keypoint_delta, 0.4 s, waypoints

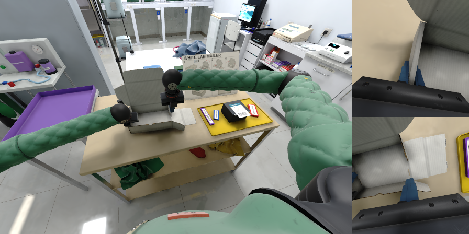R -21 502 514, -3 99 14, 98 0 20, 0. L -270 597 513, -10 86 51, 98 0 19, 9. Base. Head -14 47. Camera 1443, 0 74 68, 100 0 0

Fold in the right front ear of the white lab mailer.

R522524436500502479509502480 L500510500495499502504500504 B500500500
